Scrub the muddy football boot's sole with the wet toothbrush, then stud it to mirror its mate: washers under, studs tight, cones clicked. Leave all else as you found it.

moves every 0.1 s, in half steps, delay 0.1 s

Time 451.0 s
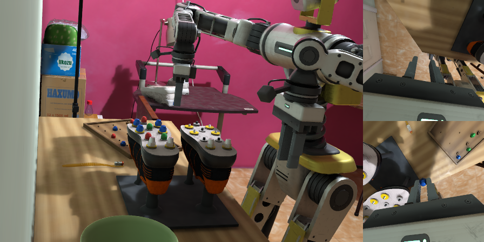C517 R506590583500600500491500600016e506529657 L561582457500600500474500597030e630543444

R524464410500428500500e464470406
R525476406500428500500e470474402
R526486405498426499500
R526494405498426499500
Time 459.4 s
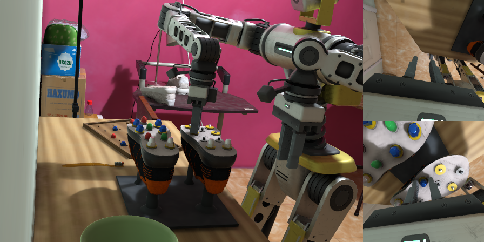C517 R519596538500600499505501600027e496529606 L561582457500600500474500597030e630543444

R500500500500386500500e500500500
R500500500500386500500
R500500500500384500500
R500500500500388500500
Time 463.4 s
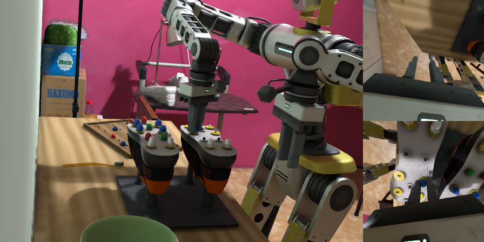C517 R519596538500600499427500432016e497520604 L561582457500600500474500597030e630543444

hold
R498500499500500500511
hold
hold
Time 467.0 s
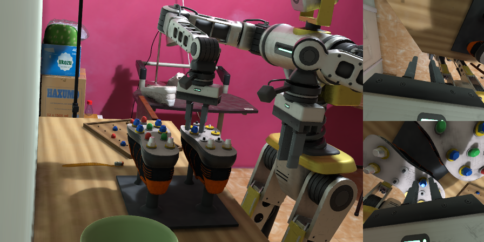C517 R519596538500600500404500529021e495531606 L561582457500600500474500597030e630543444

hold
hold
R498500499500518500500
R498500499500562500500
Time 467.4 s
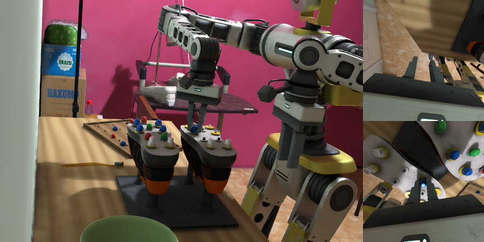C517 R519596538500600500405500531016e495531606 L561582457500600500474500597030e630543444

R500500500500600500500
R500500500500612500500e502492496
R500500500500614500500
R500500500500616500500
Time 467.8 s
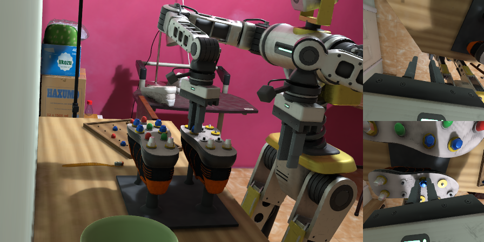C517 R519596538500600500450500587016e495530606 L561582457500600500474500597030e630543444

R500500500500616500500
R500500500500614500500e502488501
R502500501500614500500
R502500501500614500500
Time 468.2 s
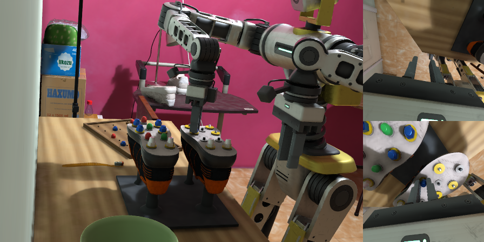C517 R519596538500600500534500594016e496529606 L561582457500600500474500597030e630543444

R503500499500614500500
R503500499500616500500
R501500498500616500500
R501500498500614500500e502488496
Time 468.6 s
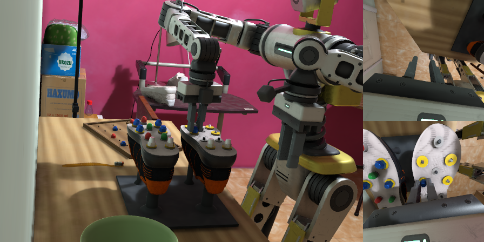C517 R519596539500600500590500544016e496527606 L561582457500600500474500597030e630544444

R501500498500614500500
R502500496500614500500
R502500496500616500500
R502500496500616500500
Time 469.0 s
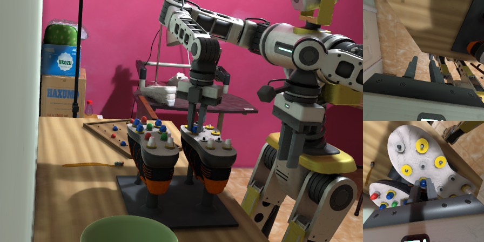C517 R519596539500600500587500450016e496525605 L561582457500600500474500597030e630543444

R500500496500614500500e503486497
R500500496500614500500
R499500497500614500500
R499500497500616500500
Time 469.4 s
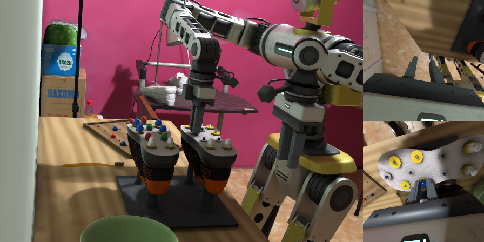C517 R519596538500600500517500402016e497523604 L561582457500600500474500597030e630543444

R499500497500616500500
R499500497500614500500
R499500497499596502500e504484495
R499500497499552502500
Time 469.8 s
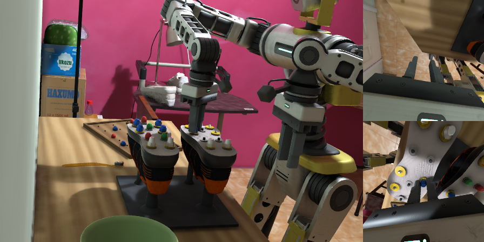C517 R519596538500600500444500417016e497521604 L561582457500600500474500597030e630543444

R499500497500516500500
hold
hold
R499500497500498500511
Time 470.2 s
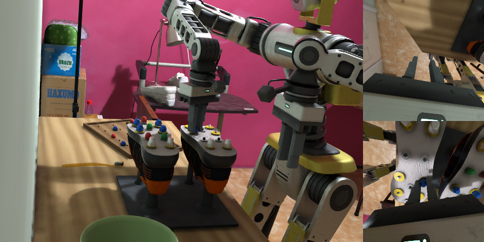C517 R519596538500600500426500432016e498520604 L561582457500600500474500597030e630543444

hold
hold
R499500502500500500500
R499500502500484500500
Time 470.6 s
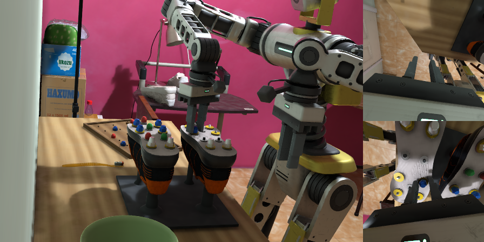C517 R519596538500600500427500432027e498520603 L561582457500600500474500597030e630543444

R500500500500440500500
R500500500500404500500
R500500500500392500500
R499500502500390500500
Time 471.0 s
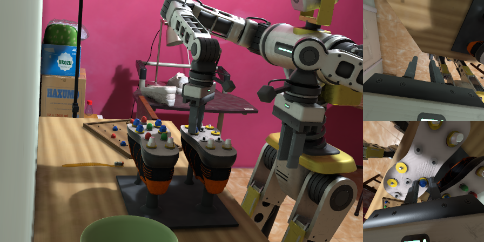C517 R519596538500600500469500405027e497521604 L561582457500600500474500597030e630543444

R499500502500390500500
R500500500500390500500e498504504
R500500500500390500500
R500500500500388500500
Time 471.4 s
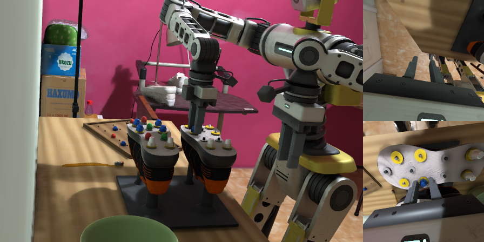C517 R519596538500600500550500413027e497524605 L561582457500600500474500597030e630543444

R500500500500390500500
R500500500500390500500
R500500500500390500500
R498500499500390500500
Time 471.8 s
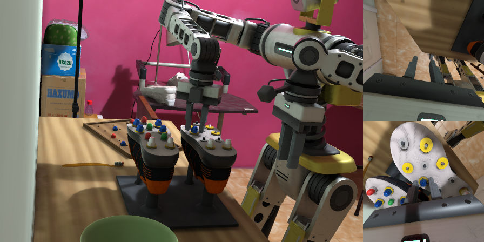C517 R519596538500600500598500479027e496526605 L561582457500600500474500597030e630543444

R498500499500390500500e500500500
R500500500500390500500
R500500500500390500500
R500500500500390500500
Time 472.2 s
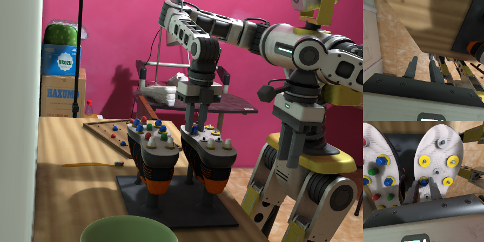C517 R519596538500600500581500559027e496527605 L561582457500600500474500597030e630543444

R500500500500390500500
R500500500500390500500
R500500500500390500500
R500500500500406500500
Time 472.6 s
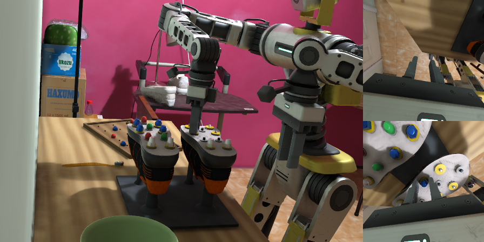C517 R519596538500600500511500599027e496529606 L561582457500600500474500597030e630543444

R500500500502450501500
R500500500502486501500
hold
hold
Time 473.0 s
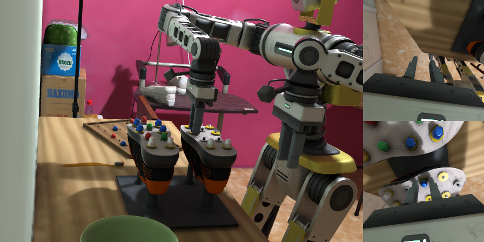C517 R519596538499600500477500597027e496530605 L561582457500600500474500597030e630543444

R500500500500500500473
hold
hold
hold
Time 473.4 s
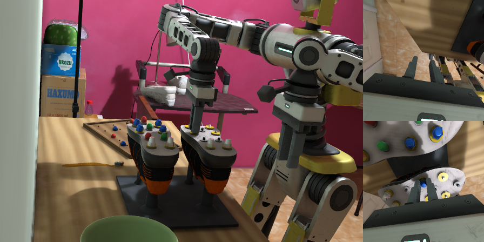C517 R519596538499600501477499597016e496530605 L561582457500600500474500597030e630543444

R501500498498520499500
R501500498498564499500e500490504
R500500500498600499500
R500500500498612499500
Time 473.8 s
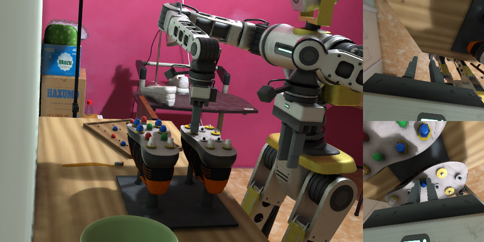C517 R519596538500600500510500600016e496529606 L561582457500600500474500597030e630543444

R500500500498616499500
R501500498498616499500
R501500498498616499500
R500500500500616500500e502486501
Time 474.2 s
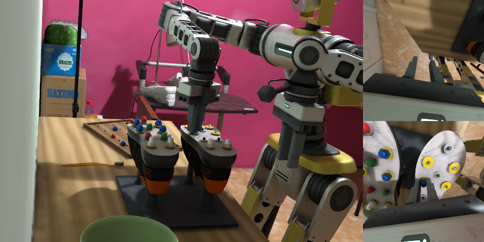C517 R519596539500600500582500557016e496528606 L561582457500600500474500597030e630544444

R500500500499616502500
R500500500499616502500
R500500500500614500500
R500500500500614500500
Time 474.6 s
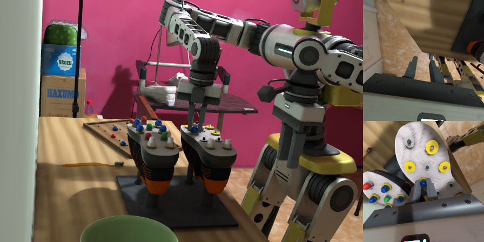C517 R519596539500600500596500473016e496526606 L561582457500600500474500597030e630544444

R500500500500616500500
R500500500500616500500
R500500500502616501500e503484493
R500500500502616501500
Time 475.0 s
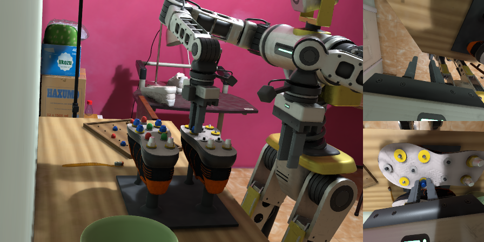C517 R519596539500600500541500409016e496525605 L561582457500600500474500597030e630544444

R500500500502616501500
R500500500500618500500
R500500500500600500500
R500500500500556500500
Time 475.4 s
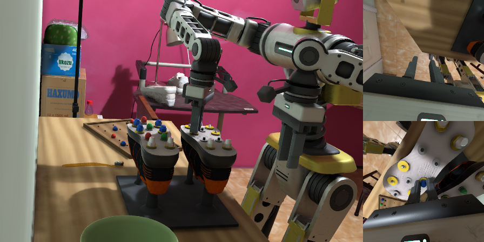C517 R519596538500600500459500409017e497522604 L561582457500600500474500597030e630543444

hold
hold
R499500502500504500512
hold
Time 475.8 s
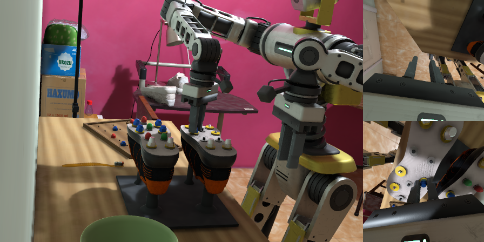C517 R519596538500600500446500416023e497522604 L561582457500600500474500597030e630543444

R500498500
R500478500
R499452502
R484442528500492500500
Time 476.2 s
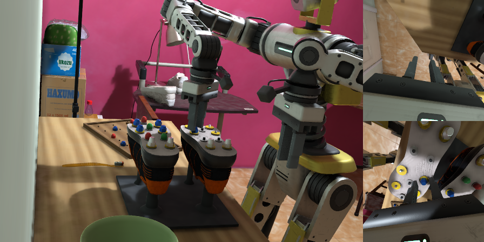C517 R519594538500600500445500417029e497521605 L561582457500600500474500597030e630543444

R464446558501484498500
R447470582501480498500e500490591
R441500592500480500500e502504601
R441526592500480500500
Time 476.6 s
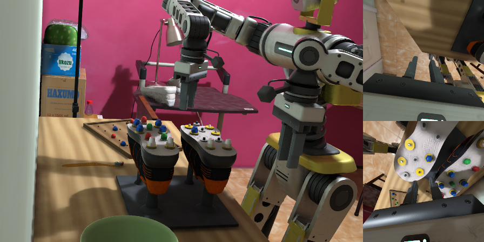C517 R510584552500600500455500411029e497516619 L561582457500600500474500597030e630543444

R441542590502480501500
R445552587502480501500
R446556585502480501500
R446556585500480500500
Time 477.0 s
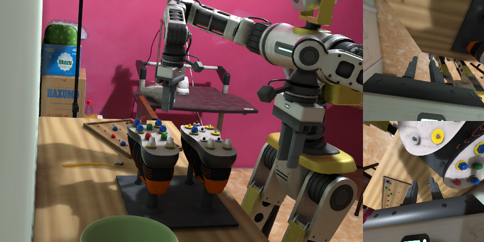C517 R498594572500600500469500405029e499523640 L561582457500600500474500597030e630543444

R444554585500480500500
R443556586502478501500
R445556587502478501500e528524551
R446554585500480500500e527516544
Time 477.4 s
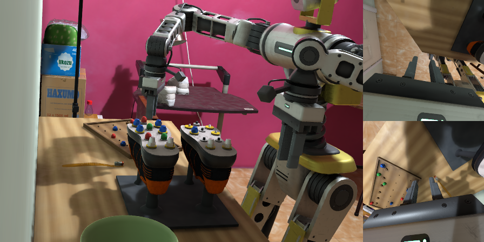C517 R487604588500600501483501402029e504531655 L561582457500600500474500597030e630543444

R444554585499480502500
R444556585499480502500
R446556585500480500500
R451552579500480500500
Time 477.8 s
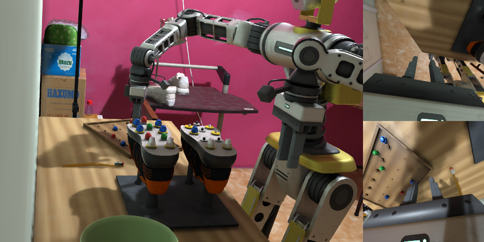C517 R473618610500600500500500400029e510535664 L561582457500600500474500597030e630542444

R457550569502482501500
R469552546501486503500
R483552523499492502500
R494542508500496500500
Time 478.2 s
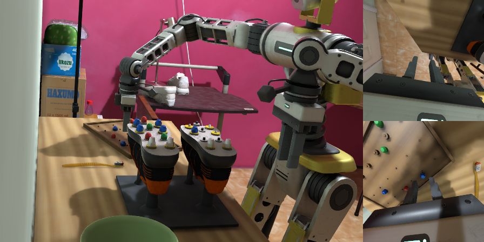C517 R465630622500600500512500401029e511539666 L561582457500600500474500597030e630542444

R497530501
R500516500
hold
hold
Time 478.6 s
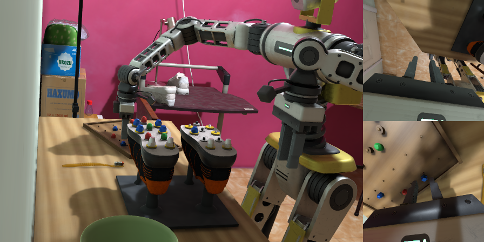C517 R464636623500600501513501401029e510542664 L561582457500600500474500597030e630542444

hold
hold
R499516497499498502500
R498532495499496502500
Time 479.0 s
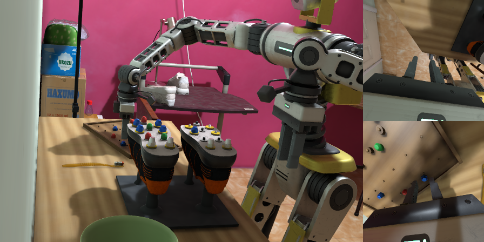C517 R464636623500600500513500401029e510542664 L561582457500600500474500597030e630542444

R499536497
R498528499
R500516500e491500490
R500504500e495498496
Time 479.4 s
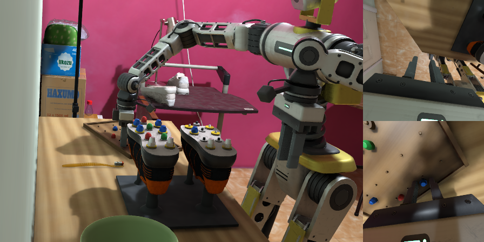C517 R464643623500600500514500401029e508545661 L561582457500600500474500597030e630542444

Re500498500
hold
hold
R500500500500500500495
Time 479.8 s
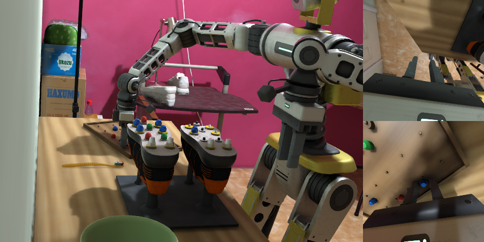C517 R464643623499600500514500401029e508544661 L561582457500600500474500597030e630543444

hold
hold
R500500500500500500495
hold
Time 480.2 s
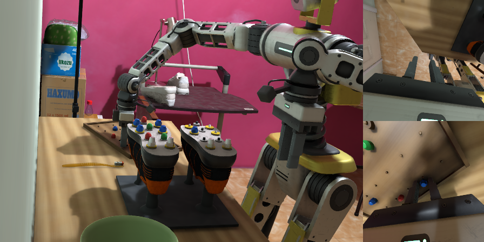C517 R464643623499600500514500401019e508544661 L561582457500600500474500597030e630543444

R500500500500500500495
hold
R500500500500500500495
hold
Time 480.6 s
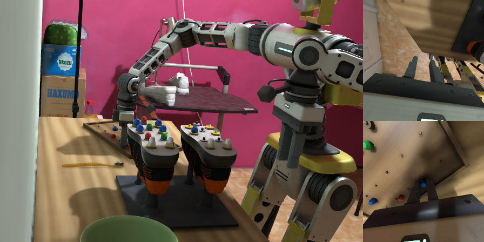C517 R464643623499600500514500401016e508544661 L561582457500600500474500597030e630543444

hold
R500496500
R500472500500498500500
R502446496500492500500
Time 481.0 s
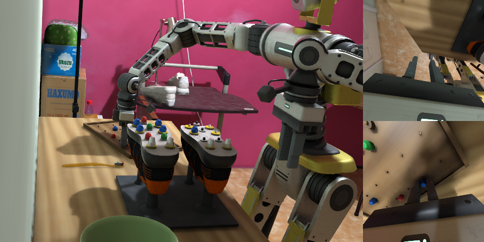C517 R464642623500600500515500401016e508544661 L561582457500600500474500597030e630543444

R509436489501466498500
R518436479501440498500
R526444470500430500500
R534454462500428500500
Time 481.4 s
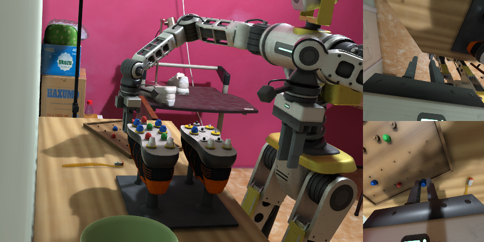C517 R467628619499600500545500411016e511540665 L561582457500600500474500597030e630543444

R538458458501426498500
R537460455501426498500e498480495
R539460456501426498500
R539460456501426498500
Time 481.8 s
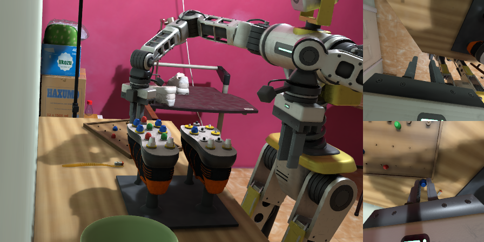C517 R475619610499600500586501449016e511536666 L561582457500600500474500597030e630543444

R537460455500426500500
R537460455500426500500
R539460456501428498500
R539460456501428498500
